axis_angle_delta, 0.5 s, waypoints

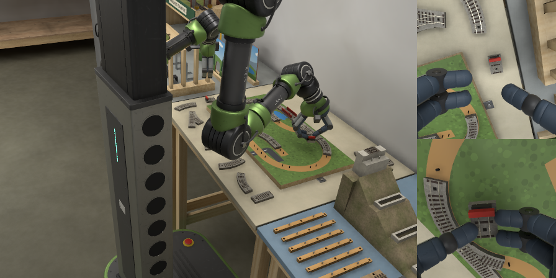R 424 -180 909, 2 -1 -100, -83 56 -2, 16, tips 0 -17 129, 12 16 131, -12 16 131. L 300 270 974, 0 0 -100, 50 87 0, 28, tips 0 23 130, 12 -22 131, -12 -22 131. Base. Camera -514 -960 1663, 47 69 -55, 84 -54 4

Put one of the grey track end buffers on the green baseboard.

right position: -9.4 2.3 -1.6; rotation: 0.01 0.01 1.00 25.8; gripper: 0.1; thumb: 0.0 0.7 -0.3; index: 0.0 -0.5 -0.2; middle: 0.0 -0.6 -0.2
left position: -0.1 0.0 0.0; rotation: 0.41 -0.91 -0.05 0.1; gripper: 2.8; thumb: 0.0 0.0 0.0; index: 0.0 0.0 0.0; middle: 0.0 0.0 0.0
base: 0.0 0.0 0.0
